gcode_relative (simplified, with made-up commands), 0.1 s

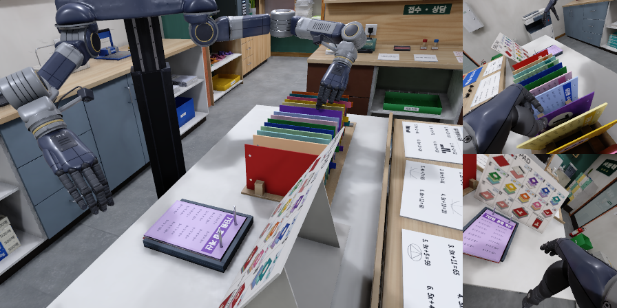R 710 -159 188, 0 0 -100, 81 58 0, 96, tips 15 -12 123, 21 106 124, 4 106 125, -13 107 122, -28 104 102. L 409 518 172, -18 -21 -96, -77 64 0, 3, tips 15 -34 124, 16 -61 125, 6 -43 74, -10 -40 66, -21 -39 60. Base. Camera 1318 5 562, -85 19 -48, 25 97 -6

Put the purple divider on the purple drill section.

T2 G91 G1 X-0.4 Y-0.3 Z-6.1 A0.0 B0.0 C0.0 S3.2
